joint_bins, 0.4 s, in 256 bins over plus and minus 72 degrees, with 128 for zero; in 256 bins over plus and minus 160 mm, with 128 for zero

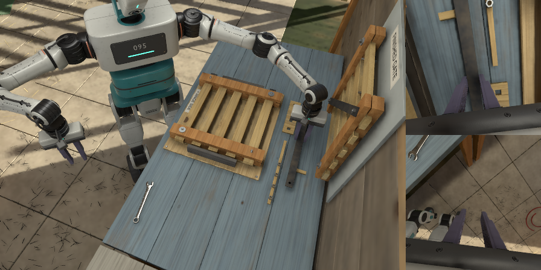R joints 84 71 -75 117 92 -99 46, 391 -330 128, 1 0 -100, 0 -100 0, 36. L joints 77 55 -76 49 80 -84 -49, 549 551 28, 5 5 -100, -68 -73 -7, 27. Torso joints 359. Base. Camera 1058 -94 1023, -55 21 -81, 35 94 0

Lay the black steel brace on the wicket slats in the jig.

128 128 128 128 128 128 128 71 137 136 127 144 128 117 142 31 129 128 128 128
